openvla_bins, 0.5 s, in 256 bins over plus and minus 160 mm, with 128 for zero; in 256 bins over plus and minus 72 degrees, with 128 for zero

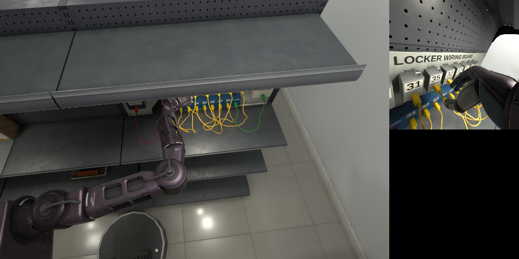R -61 -139 889, -9 3 100, 80 -59 9, 25, tips 12 20 104, 18 58 105, 4 58 105, -11 59 102, -23 60 92. Base. Camera 2001, -1 -50 -87

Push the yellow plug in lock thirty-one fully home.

112 132 123 138 123 151 69 129 129 128 128 127 128 128 126 128 128 127 128 128 126 128 128 128 128
